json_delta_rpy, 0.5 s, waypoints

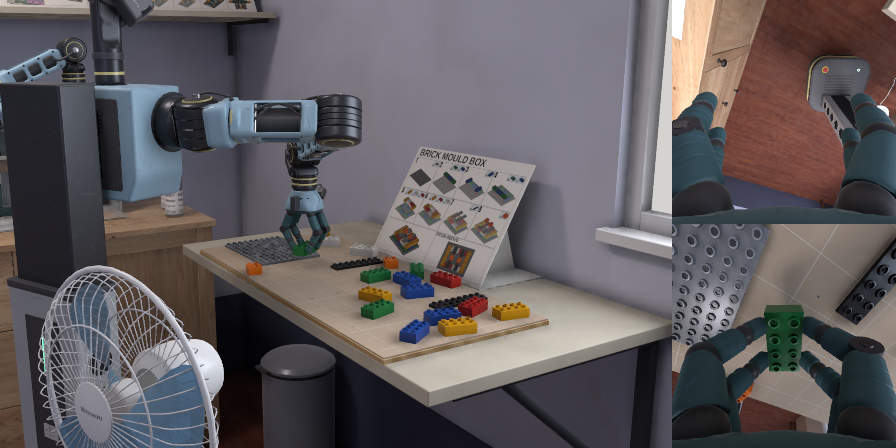R 380 -262 65, -1 0 -100, 8 -100 0, 25, tips 19 -20 130, 19 21 131, -19 21 131, -19 -20 131. L 286 419 299, 0 0 -100, 0 -100 0, 112, tips 19 66 131, 19 -66 131, -19 -66 131, -19 66 131. Base. Camera -1062 -1314 510, 81 54 -22, 55 -83 -1

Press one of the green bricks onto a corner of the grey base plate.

{"right": {"position": {"x": 94.1, "y": 135.4, "z": 4.5}, "rotation": {"roll": 0.3, "pitch": -0.4, "yaw": 42.0}, "grip": 0.09, "thumb": {"thumb_x": 0.0, "thumb_y": 23.5, "thumb_z": -10.4}, "index": {"index_x": 0.0, "index_y": -37.2, "index_z": -20.9}, "middle": {"middle_x": 0.0, "middle_y": -37.3, "middle_z": -20.7}, "ring": {"ring_x": 0.0, "ring_y": 36.6, "ring_z": -20.6}}, "left": {"position": {"x": 0.5, "y": 1.2, "z": -0.6}, "rotation": {"roll": -0.1, "pitch": 0.1, "yaw": 0.0}}}
